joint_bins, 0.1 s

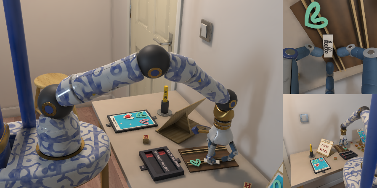R joints 20 57 29 78 -30 53 -22, 619 -25 23, 0 0 -100, 78 63 0, 33, tips 0 -24 132, 22 13 133, -22 12 133. Torso joints 528. Camera 160 -940 770, 16 88 -44, 99 -17 3

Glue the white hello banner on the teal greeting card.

129 129 128 128 128 127 127 60 128 128 128 128 128 128 128 128 128 128
